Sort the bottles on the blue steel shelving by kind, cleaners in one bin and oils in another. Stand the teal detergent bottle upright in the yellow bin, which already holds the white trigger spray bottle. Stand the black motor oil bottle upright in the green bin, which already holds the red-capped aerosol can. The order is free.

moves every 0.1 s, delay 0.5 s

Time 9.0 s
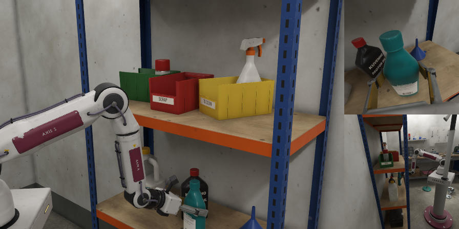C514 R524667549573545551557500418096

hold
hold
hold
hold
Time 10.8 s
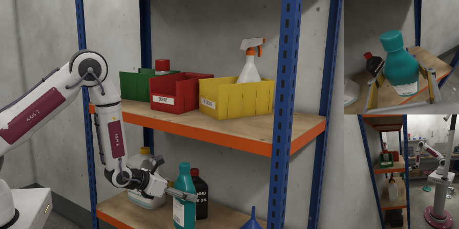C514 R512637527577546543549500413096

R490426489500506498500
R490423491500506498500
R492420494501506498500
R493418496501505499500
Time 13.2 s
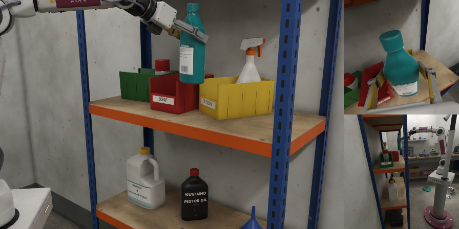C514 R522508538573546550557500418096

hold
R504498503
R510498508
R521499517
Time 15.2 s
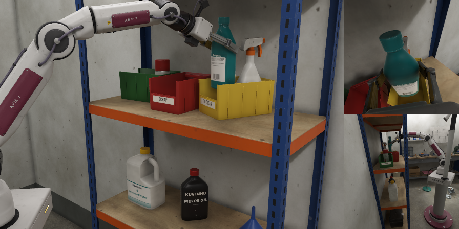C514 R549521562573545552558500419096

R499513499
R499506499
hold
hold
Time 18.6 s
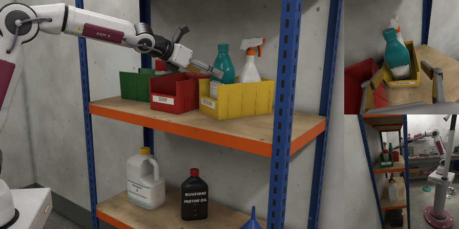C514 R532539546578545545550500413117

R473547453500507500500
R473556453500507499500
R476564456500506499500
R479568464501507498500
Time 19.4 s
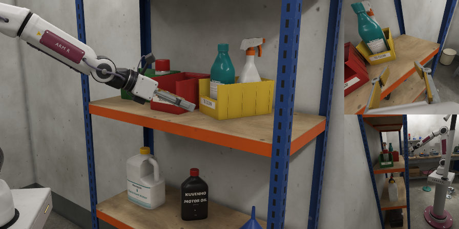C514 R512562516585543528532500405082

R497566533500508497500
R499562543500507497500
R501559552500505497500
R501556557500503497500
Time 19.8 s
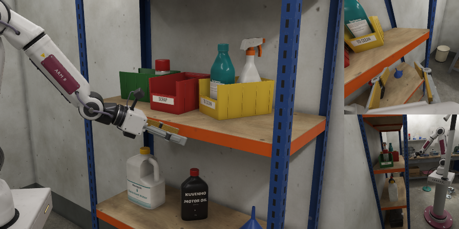C514 R506588509589540520522501402082

R501555561500500497500
R499554563
R498553564500498498500
R497551564501498499500
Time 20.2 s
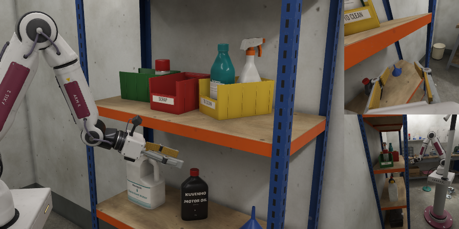C514 R506608520592537513514500401082

R496551564501498499500
R495550565
R493550565500498500500
R493548564500498500500
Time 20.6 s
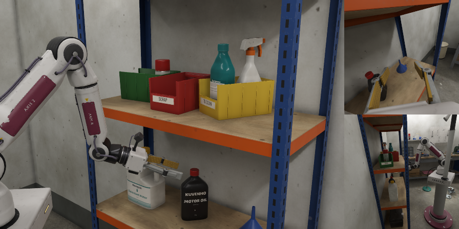C514 R506626540593534512512500401082

R493543558
R494537550
R495527537
R497518524
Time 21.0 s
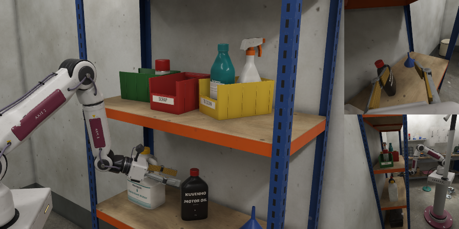C514 R504644562594532513514500401082

R498508512
R499503505
hold
hold
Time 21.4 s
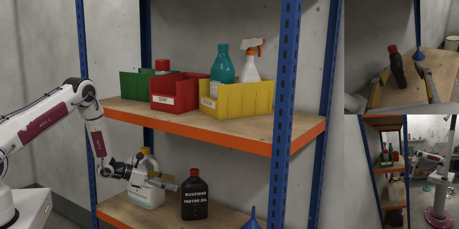C514 R502658582594532514515500401082

hold
R506501500
R513503501
R526507503
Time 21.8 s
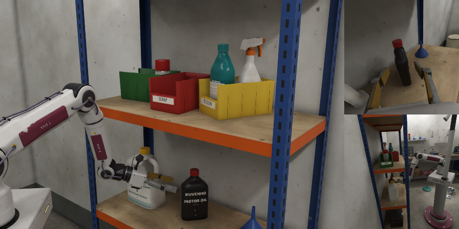C514 R501662586594532514515500401082

R536511505
R542512506
R542512506
R538511506
R533510505
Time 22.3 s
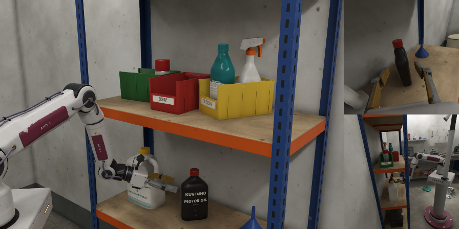C514 R503662586593532515515500401082

R526507504
R519505502
R511503501
hold
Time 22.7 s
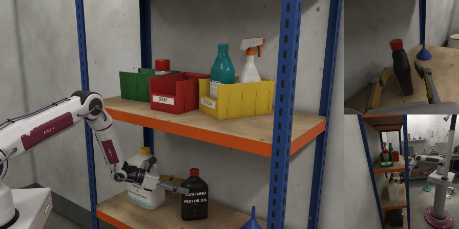C514 R515666588594532514515500401082

hold
R500500500500500500460
R500500500500500500460
R500500500500500500460
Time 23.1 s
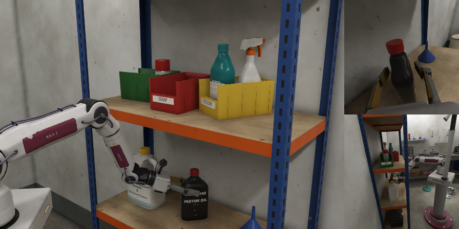C514 R525668590593532514515500401082

hold
hold
R500500500500500500460
R500500500500500500460
R500500500500500500490
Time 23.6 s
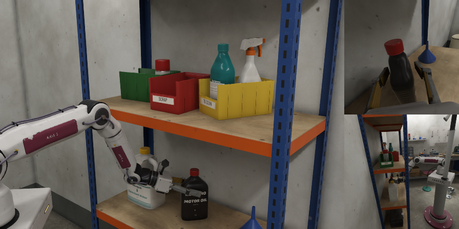C514 R527669590593533514515500401082

R500499500500500500490
R500495500500500500490
R500490500
R500485500
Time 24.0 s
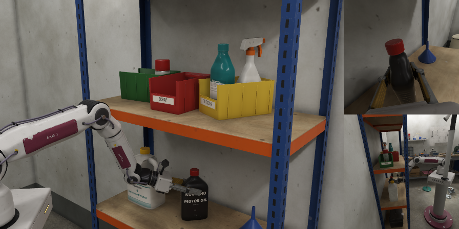C514 R527669590593533515515500401055

R501480501
R500485501
R499489500
hold
R499496500
hold
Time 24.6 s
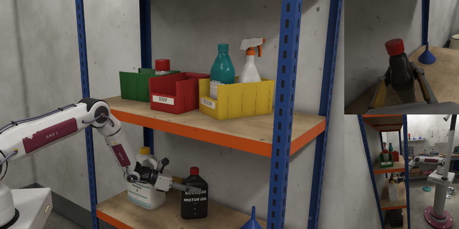C514 R527666590593533515515500401055

R500498500
R498496495
R495493489500501499500
R489487476500502499500
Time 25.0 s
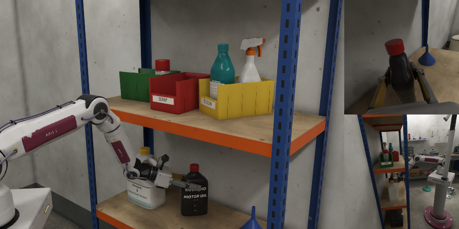C514 R526663590593533515515500401055

R484481465500503499500
R478473452500504500500
R474468443500505500500
R472463438500506500500
R471461437500507500500
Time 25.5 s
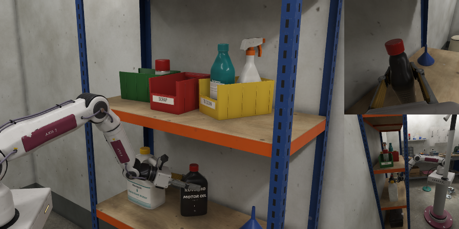C514 R525662587594532514515500401055

R471459437500508499500
R471457438500508499500
R471454440500507499500
R472450442500507499500
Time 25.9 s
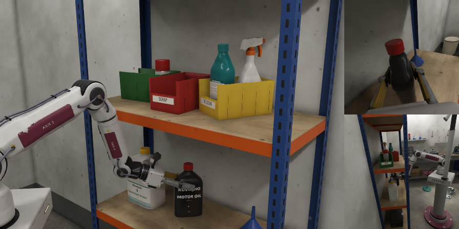C514 R518654572594533511511500401055

R473446445500507499500
R474443448500507499500
R476439453500506499500
R477435459500505499500
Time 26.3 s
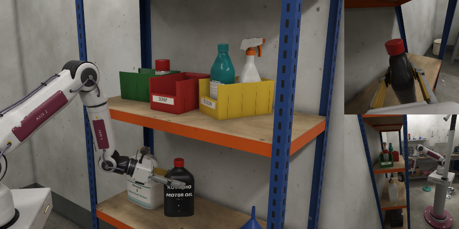C514 R508641551594533503503500400055

R480432467500504499500
R483430475
R487429485500499499500
R489429492500496499500
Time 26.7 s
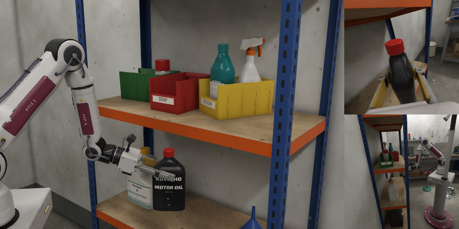C514 R498620530594533496496500400055

R489429499500491499500
R487431503500487498500
R484433507500483498500
R480436511500480498500
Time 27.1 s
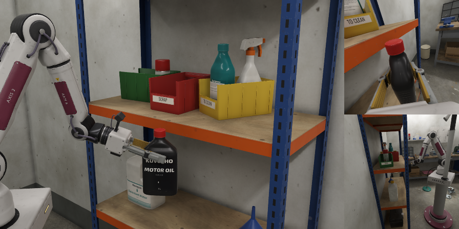C514 R493601521594533493493500400055

R476438515500477499500
R470439522501474499500
R465442527501472499500
R464454527500476498500
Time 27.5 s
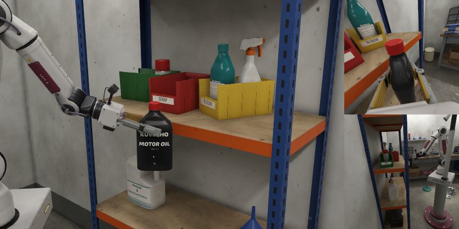C514 R489578521594534503504500400055

R468467524500481498500
R472476522500485499500
R473479525500486500500
R472480528500486500500
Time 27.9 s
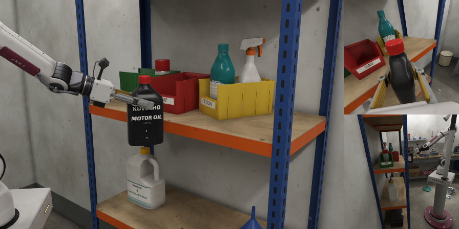C514 R480557527589533530531501405055

R471479533501486499500
R472478540501486499500
R473475545501486500500
R475472553501486500500
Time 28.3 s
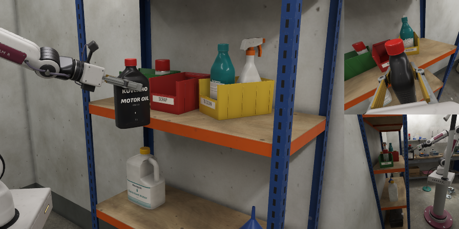C514 R469546535581533549552500415055

R476469561501486500500
R479467566501487499500
R483468566501489500500
R487469564501492499500
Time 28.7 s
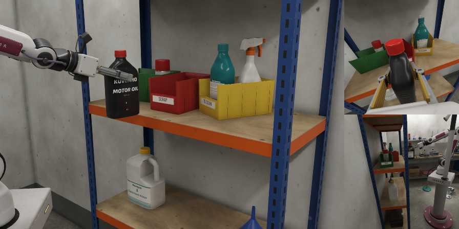C514 R460540546572533561565499424055

R490471562501495500500
R492472561501497499500
R494469566501498499500
R496465575
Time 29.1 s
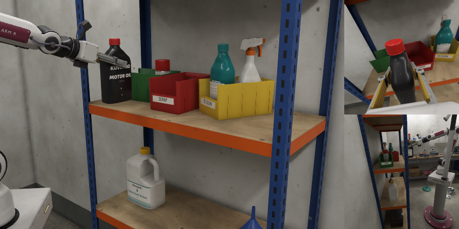C514 R453530565561533572577500436055

R498464576
R500471562502500499500
R500477549502500500500
R501483535
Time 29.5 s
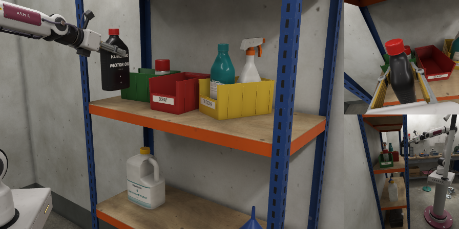C514 R449521585556534576581500441055

R500488521501500500500
R500493510
hold
hold
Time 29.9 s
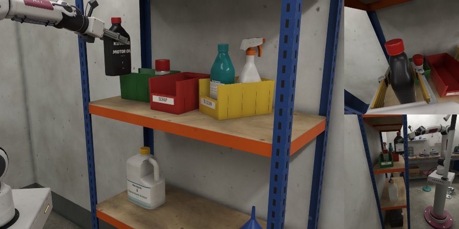C514 R449512606556533576580499441055

hold
R504499504
R509498510500501500500
R518499521500502500500
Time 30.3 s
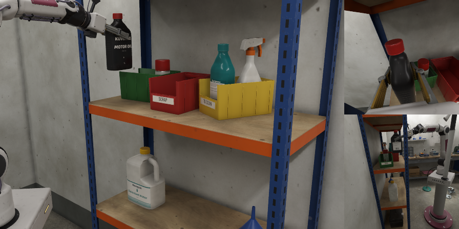C514 R449508614556533576580500440055

R525499529
R531500537501502499500
R534499540501502499500
R534499541501503499500
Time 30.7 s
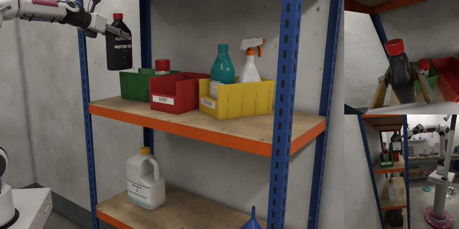C514 R450508615556533576580500440055

R533501539
R527509532501502499500
R520519523
R511532513
